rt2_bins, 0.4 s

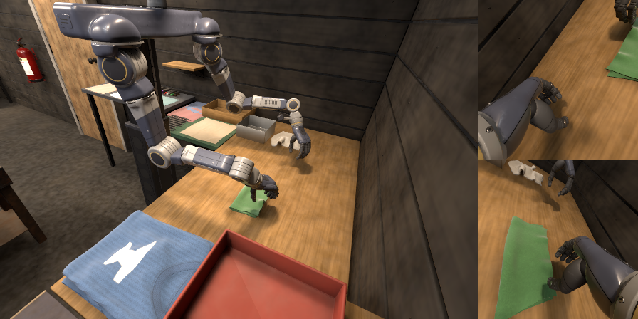R 483 -24 869, -4 10 -99, 49 87 7, 48, tips 15 15 124, 21 78 126, 4 78 126, -12 78 122, -28 81 109. L 524 317 899, -11 -3 -99, -87 49 8, 42, tips 15 -19 124, 21 -75 125, 4 -75 125, -13 -76 121, -28 -78 109. Base. Camera 674 -651 1469, -36 75 -55, 89 46 5

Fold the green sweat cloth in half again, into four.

0 105 108 125 130 117 183 128 128 128 128 128 128 128 128 128 128 128 128 128 128 128 128 114 145 132 132 126 102 141 128 128 128 128 127 128 128 127 128 128 127 128 128 128 128 128 128 128
